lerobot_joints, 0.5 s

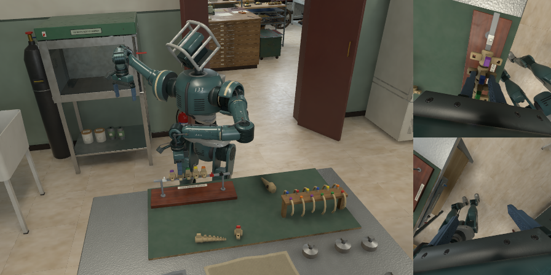R joints 0 119 33 123 -48 98 -136, 289 -300 415, 0 0 -100, 0 -100 0, 110. L joints 84 38 -87 105 85 -90 15, 443 139 175, 1 0 -100, -78 -62 -1, 28. Torso joints 493. Base. Camera 1482 947 1079, -74 -46 -49, -51 86 -3
{"right_j1.pos": 0.2, "right_j2.pos": 118.8, "right_j3.pos": 32.5, "right_j4.pos": 122.5, "right_j5.pos": -48.1, "right_j6.pos": 98.0, "right_j7.pos": -135.8, "right_grip.pos": 100, "left_j1.pos": 84.0, "left_j2.pos": 38.4, "left_j3.pos": -87.1, "left_j4.pos": 105.0, "left_j5.pos": 84.8, "left_j6.pos": -90.5, "left_j7.pos": 14.9, "left_grip.pos": 26, "t1.pos": 493.3, "forward.pos": 0.0, "left.pos": 0.0, "turn_left.pos": 0.0}

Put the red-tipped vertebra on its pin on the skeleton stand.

{"right_j1.pos": 0.0, "right_j2.pos": 119.0, "right_j3.pos": 32.6, "right_j4.pos": 122.5, "right_j5.pos": -48.0, "right_j6.pos": 97.9, "right_j7.pos": -135.8, "right_grip.pos": 100, "left_j1.pos": 87.1, "left_j2.pos": 45.9, "left_j3.pos": -83.1, "left_j4.pos": 103.7, "left_j5.pos": 88.7, "left_j6.pos": -94.9, "left_j7.pos": 4.1, "left_grip.pos": 26, "t1.pos": 493.3, "forward.pos": -0.1, "left.pos": 0.1, "turn_left.pos": 0.0}
